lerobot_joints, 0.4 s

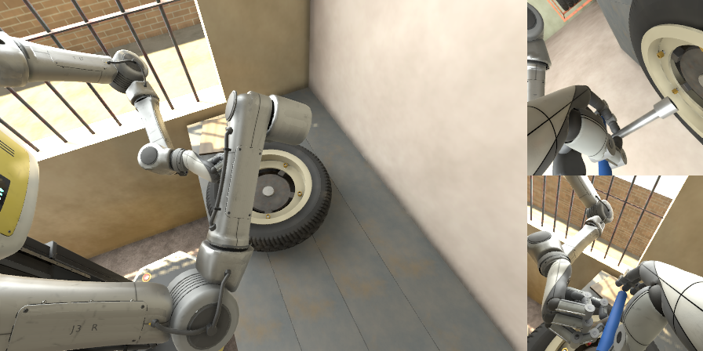R joints 42 20 -27 101 83 -91 -25, 552 11 280, -25 17 -95, -1 98 18, 104, tips 8 -14 131, 25 117 133, 7 117 133, -11 118 129. L joints 42 40 -95 109 -61 -61 27, 548 21 237, 100 8 -4, -8 100 0, 0, tips 18 -40 122, 22 -61 124, 7 -48 68, -11 -47 60. Torso joints 886. Base. Camera 481 -449 768, 15 58 -80, 91 -40 -12
{"right_j1.pos": 41.6, "right_j2.pos": 19.7, "right_j3.pos": -26.6, "right_j4.pos": 101.4, "right_j5.pos": 82.5, "right_j6.pos": -90.6, "right_j7.pos": -25.0, "right_grip.pos": 100, "right_thumb_x.pos": 8.3, "right_thumb_y.pos": -14.4, "right_thumb_z.pos": 130.9, "right_index_x.pos": 24.8, "right_index_y.pos": 116.8, "right_index_z.pos": 132.8, "right_middle_x.pos": 6.5, "right_middle_y.pos": 117.0, "right_middle_z.pos": 133.3, "right_ring_x.pos": -11.1, "right_ring_y.pos": 117.7, "right_ring_z.pos": 129.3, "left_j1.pos": 42.4, "left_j2.pos": 40.0, "left_j3.pos": -94.8, "left_j4.pos": 108.8, "left_j5.pos": -61.5, "left_j6.pos": -60.7, "left_j7.pos": 26.9, "left_grip.pos": 0, "left_thumb_x.pos": 18.0, "left_thumb_y.pos": -40.4, "left_thumb_z.pos": 121.8, "left_index_x.pos": 21.6, "left_index_y.pos": -61.2, "left_index_z.pos": 123.7, "left_middle_x.pos": 6.9, "left_middle_y.pos": -48.1, "left_middle_z.pos": 67.7, "left_ring_x.pos": -10.7, "left_ring_y.pos": -46.8, "left_ring_z.pos": 59.7, "t1.pos": 886.3, "forward.pos": 0.0, "left.pos": 0.0, "turn_left.pos": 0.0}

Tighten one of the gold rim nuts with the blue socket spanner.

{"right_j1.pos": 41.4, "right_j2.pos": 19.6, "right_j3.pos": -26.8, "right_j4.pos": 101.6, "right_j5.pos": 82.2, "right_j6.pos": -90.4, "right_j7.pos": -25.1, "right_grip.pos": 100, "right_thumb_x.pos": 8.5, "right_thumb_y.pos": -12.4, "right_thumb_z.pos": 131.9, "right_index_x.pos": 24.8, "right_index_y.pos": 114.3, "right_index_z.pos": 133.8, "right_middle_x.pos": 6.5, "right_middle_y.pos": 115.1, "right_middle_z.pos": 134.3, "right_ring_x.pos": -11.1, "right_ring_y.pos": 115.6, "right_ring_z.pos": 130.3, "left_j1.pos": 42.5, "left_j2.pos": 40.0, "left_j3.pos": -94.8, "left_j4.pos": 108.9, "left_j5.pos": -61.4, "left_j6.pos": -60.7, "left_j7.pos": 26.9, "left_grip.pos": 0, "left_thumb_x.pos": 27.0, "left_thumb_y.pos": -56.4, "left_thumb_z.pos": 114.8, "left_index_x.pos": 21.9, "left_index_y.pos": -45.8, "left_index_z.pos": 114.8, "left_middle_x.pos": 6.9, "left_middle_y.pos": -47.6, "left_middle_z.pos": 68.1, "left_ring_x.pos": -10.7, "left_ring_y.pos": -46.8, "left_ring_z.pos": 59.6, "t1.pos": 886.4, "forward.pos": 0.0, "left.pos": 0.0, "turn_left.pos": 0.0}
